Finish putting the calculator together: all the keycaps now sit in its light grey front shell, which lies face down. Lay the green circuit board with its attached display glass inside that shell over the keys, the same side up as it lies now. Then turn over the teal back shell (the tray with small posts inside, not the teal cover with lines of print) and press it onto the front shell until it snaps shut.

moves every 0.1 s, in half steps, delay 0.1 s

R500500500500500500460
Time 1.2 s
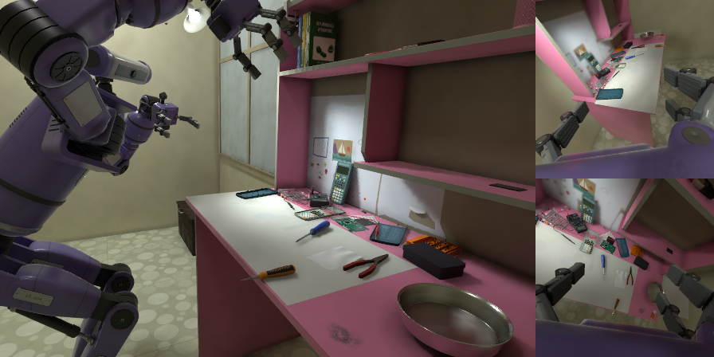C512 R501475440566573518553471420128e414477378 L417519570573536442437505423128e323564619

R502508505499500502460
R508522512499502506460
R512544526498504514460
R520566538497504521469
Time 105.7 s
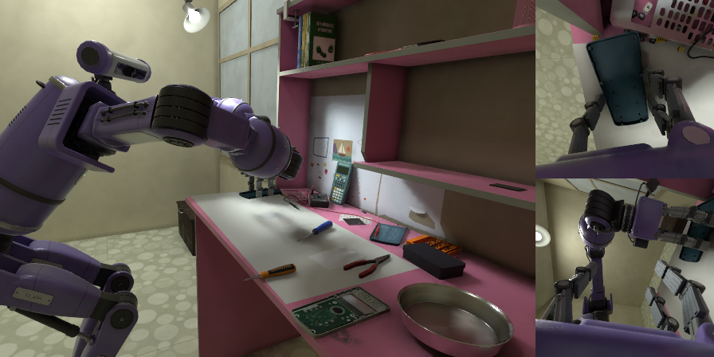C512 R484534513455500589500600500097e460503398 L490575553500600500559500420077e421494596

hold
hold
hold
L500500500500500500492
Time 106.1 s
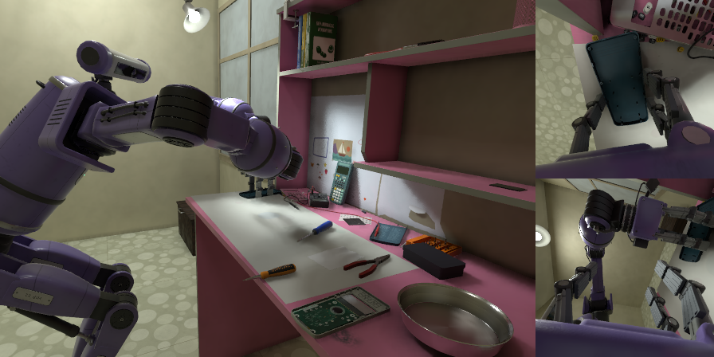C512 R484534513455500589500600500097e460503398 L490575553500600500559500420073e421494596

hold
hold
L500496500
L500492500
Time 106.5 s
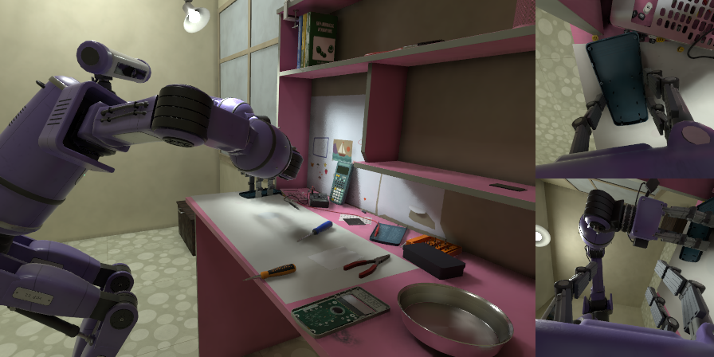C512 R484534513455500589500600500097e460503398 L490575553500600500559500420072e421494596

L498482499
L496472498
L494462495
L490460493
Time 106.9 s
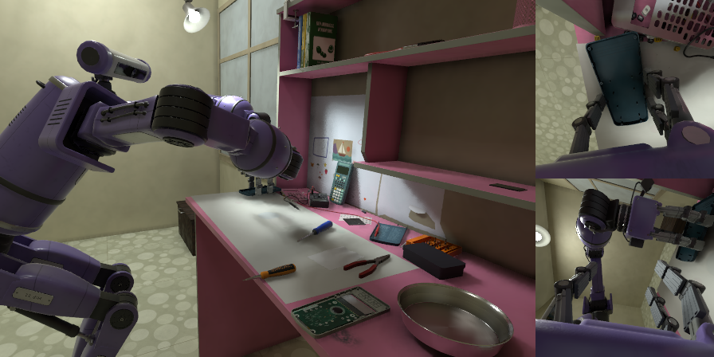C512 R484534513455500589500600500097e460503398 L490571553500600500559500420072e420492596

L491468496500500500500
L494478499e494480499
L498490499
hold
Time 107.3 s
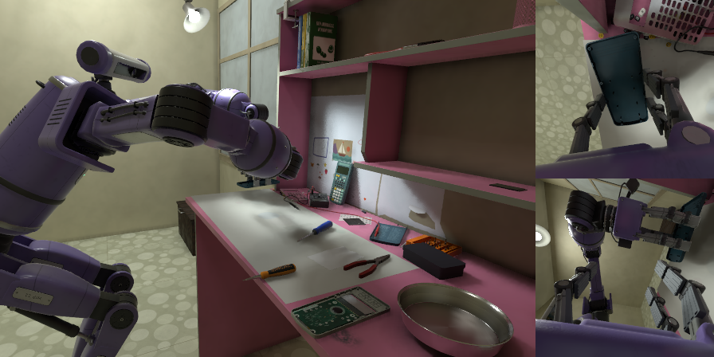C512 R484533513455500589500600500097e460503398 L488565552500600500559500420072e418487597

hold
hold
L496494500495500496500
L493488501490502493500
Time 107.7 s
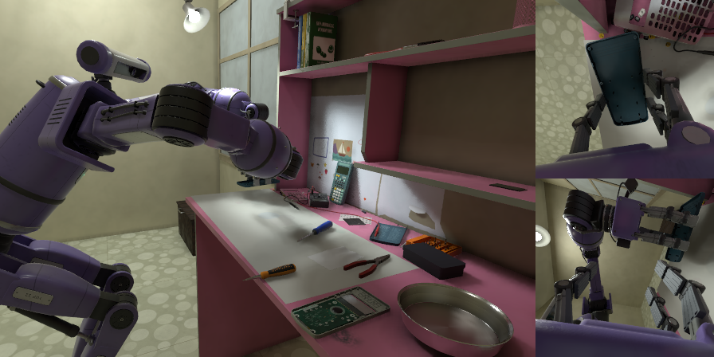C512 R484534513455500589500600500097e460503398 L488564552500600500559500420072e418487596

L488482503481502489500
L483478503474502486500
L482474505470502484500
L480474504469504481500
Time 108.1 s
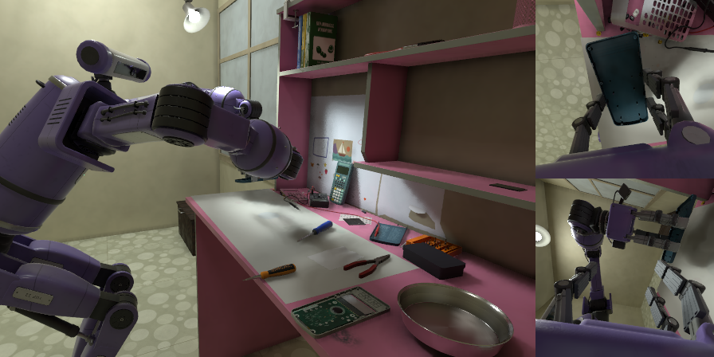C512 R484534513455500589500600500097e460503398 L485560552508599487558484420072e410487605

L480472504469504481500
L480472506470502484500
L480472504470502484500
L480472504469504481500
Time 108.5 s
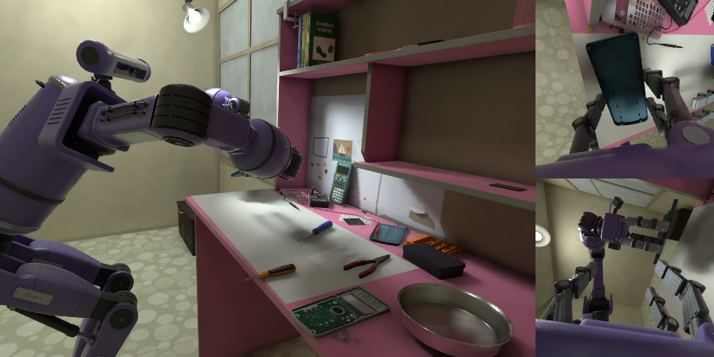C512 R484534513455500589500600500097e460503398 L481554553521591465552459425072e396491618

L480472504469504481500
L480472504468504483500
L481472502468504483500
L481472502471502482500
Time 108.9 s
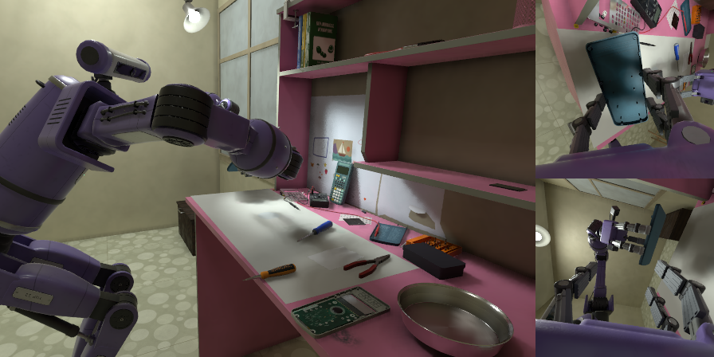C512 R484534513455500589500600500097e460503398 L477547554532577444542436436072e382497626

L483476499471502482500
L485480493469504481500
L488482488469504481500
R499500502500500500496 L489484486469504481500e472530509
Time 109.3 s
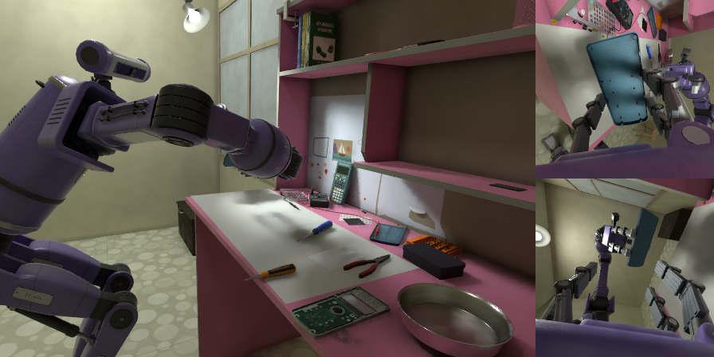C512 R484533513455500589500600500097e460503398 L473542553540557428531418452072e371504630

R497500507 L490484484469504481500e474534508
R492500516 L490484484468502483500e477548507
R485500528 L489484486468502483500
R480500539 L487484485469504481500
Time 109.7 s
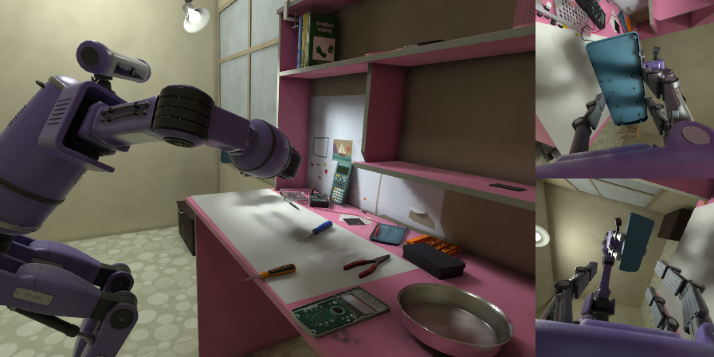C512 R483534515455500589500600500094e461503399 L470538550545533417518406472072e364512632

R477500545 L490484484471504482500
R477500545 L490486484473504483500
R477500545 L492490488477502487500
R479500541 L494494493485502491500
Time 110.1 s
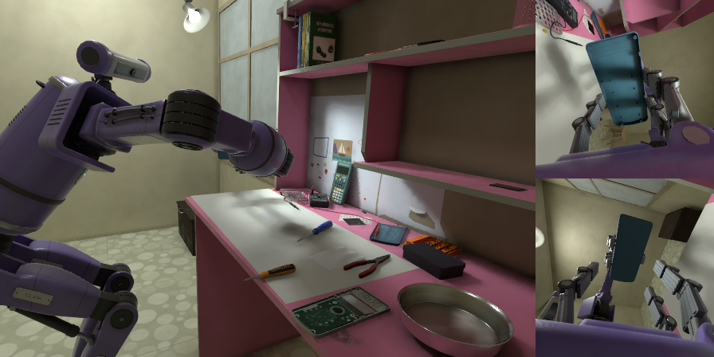C512 R478534524455500589500600500093e463505402 L468534547545508411504400493072e361525632

R484500530e511500514 L497496497
R489500519
R495500511498500499500
hold
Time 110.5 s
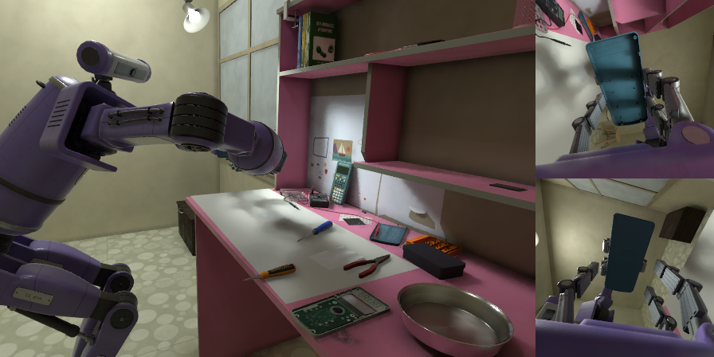C512 R474533531455500589500600500093e466506405 L467533546545500411500400500072e361530632

hold
hold
R497500503500500500492
R493500510
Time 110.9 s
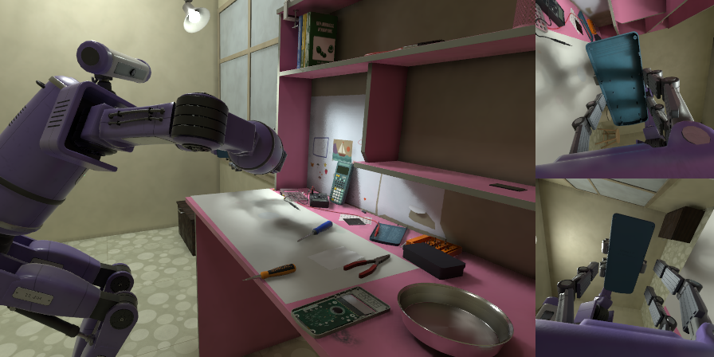C512 R474534532455501589500600499093e466506405 L467533546545500411500400500072e361530632

R491498520502498501500
R488498525
R489500524
R489500519
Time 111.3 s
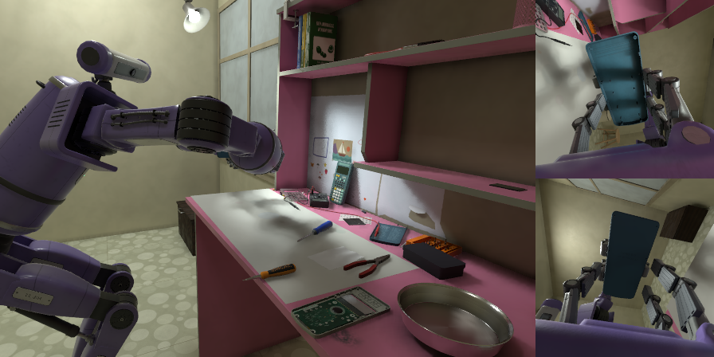C512 R472533536454500589500600500085e468507408 L467533546545500411500400500072e361529632

R494498513
R497500507
R498500504
hold
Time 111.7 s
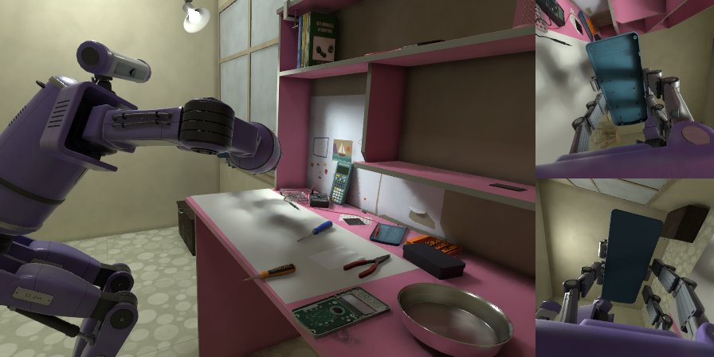C512 R470533539454500589500600500085e469508409 L467533546545500411500400500072e361529632

hold
R500500500500500500494
hold
hold
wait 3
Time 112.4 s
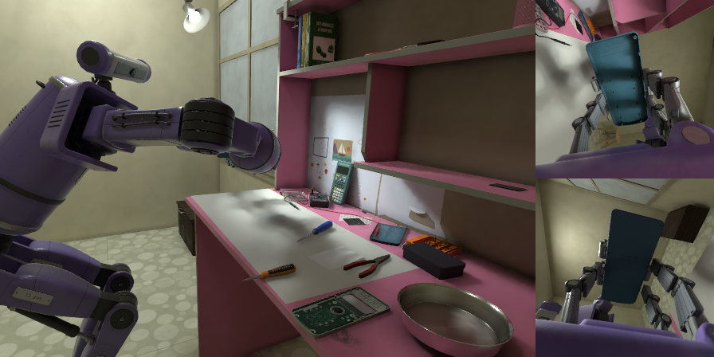C512 R470533539454500589500600500078e469508409 L467533546545500411500400500072e361529632

R500502500500500500488
hold
R500500500
hold
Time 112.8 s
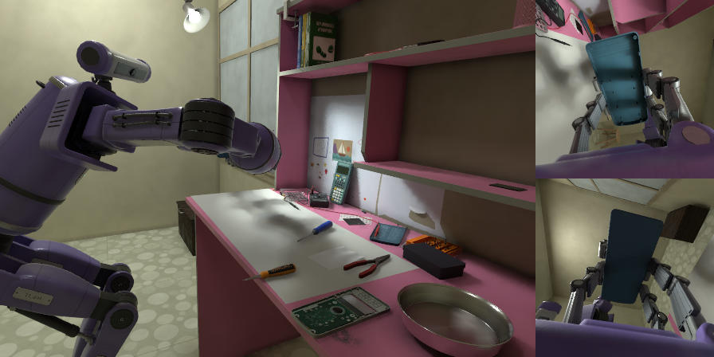C512 R470533539454500589500600500073e469508409 L467533546545500411500400500072e361529632

hold
R500500500500500500490
hold
hold
L500500500500500500517
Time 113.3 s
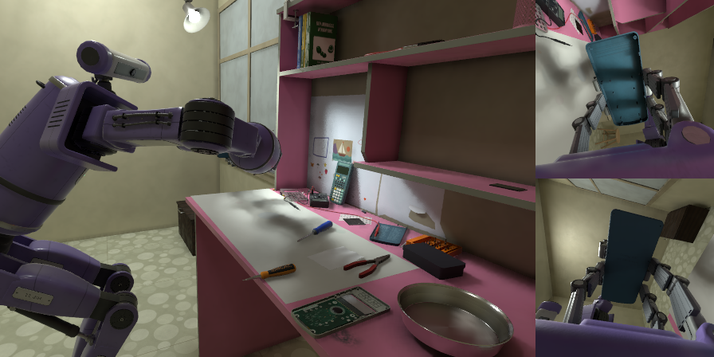C512 R470533539454500589500600500073e469508409 L467533546545500411500400500072e361529632

hold
hold
hold
hold
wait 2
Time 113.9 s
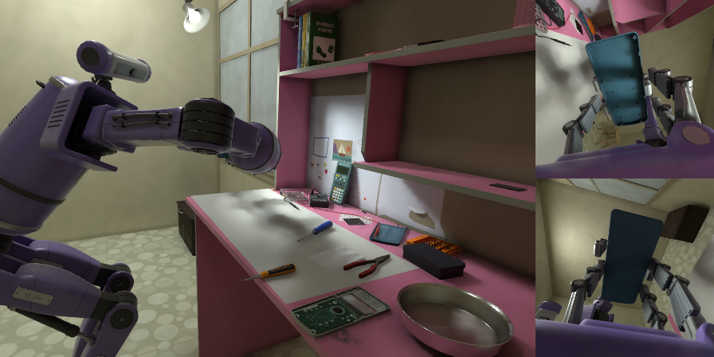C512 R470533539454500589500600500073e469508409 L467533546545500411500400500090e361529632

hold
R502500496 L498500504
R504500491 L494500508
R510500478498500499500 L489500519
R516500466495500497500 L485500528
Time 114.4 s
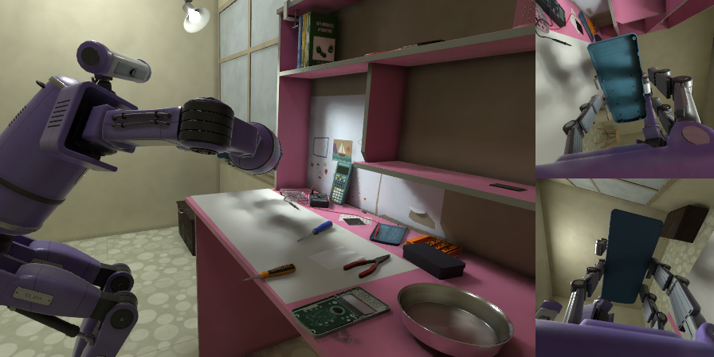C512 R471533538454500589500600500073e469508409 L466533548545500411500400500090e360529632

R521504450487500494500 L479500536
R522506438477498487500 L474498543
R526508430468498483500 L466496546500500500520
R526510426465498481500 L458492549
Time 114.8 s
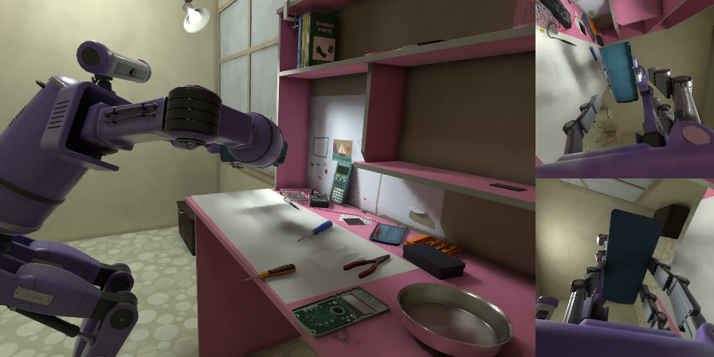C512 R476534525455515588507599487073e464503403 L461533556545500411500400500090e353527633

R527512422464498479500 L453492549
R528512420462498478500 L454492547
R528512420459498479500 L462494540e463462498
R528512420461498480500 L473496529
